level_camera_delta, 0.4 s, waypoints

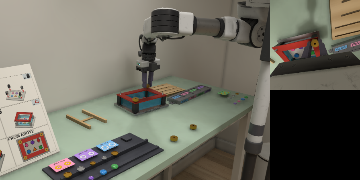R 70 422 1351, 0 100 0, 79 0 61, 24. Base. Camera 499, 1 32 95, 100 -3 0

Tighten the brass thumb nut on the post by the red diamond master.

R499502502500484500515 B500500500
